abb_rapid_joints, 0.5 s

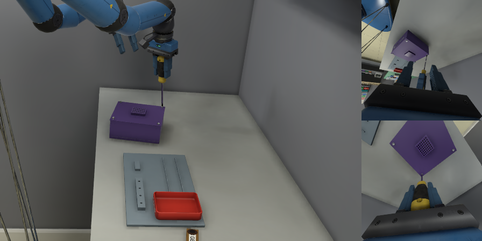R joints -33 52 39 0 -82 6, 634 148 212, 13 8 -99, -45 89 1, 32. L joints 27 32 74 39 -113 -101, 587 329 247, 11 -59 -80, 99 7 9, 44. Torso joints 842. Base. Camera -185 -1236 735, 51 76 -40, 85 -51 11
T_ROB_R: MoveAbsJ [-33.4,52.2,39.2,-0.3,-82.3,6.4], vmax, fine, tool0;
T_ROB_R: g_MoveTo 31.5;
T_ROB_L: MoveAbsJ [26.8,32.4,74.4,38.6,-112.8,-101.0], vmax, fine, tool0;
T_ROB_L: g_MoveTo 44.2;
Set_torso [841.9];
Set_base [0.0,0.0,0.0];

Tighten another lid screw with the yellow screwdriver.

T_ROB_R: MoveAbsJ [-33.6,53.6,36.0,0.2,-80.7,72.9], vmax, fine, tool0;
T_ROB_R: g_MoveTo 0.0;
T_ROB_L: MoveAbsJ [26.9,32.6,74.1,38.5,-112.7,-101.1], vmax, fine, tool0;
Set_base [0.0,0.1,0.0];
